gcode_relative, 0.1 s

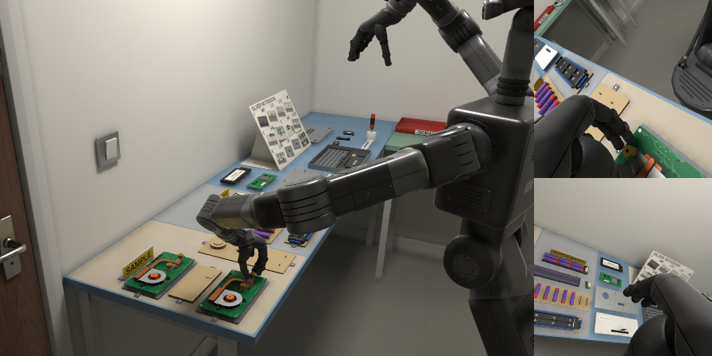R 370 8 551, 0 0 -100, 100 0 0, 96, tips 15 -12 123, 21 106 124, 4 106 125, -13 107 122, -28 104 102. L 395 414 38, 0 0 -100, 2 100 0, 17, tips 15 -31 124, 24 -63 126, 6 -63 125, -10 -41 62, -21 -40 57. Base. Camera -378 1147 725, 65 -66 -37, -70 -71 3

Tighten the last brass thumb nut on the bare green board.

T1 G91 G1 X-0.3 Y-0.2 Z0.1
T2 G91 G1 X-0.8 Y-0.9 Z0.6 A-0.5 B0.3 C10.1 S17.3
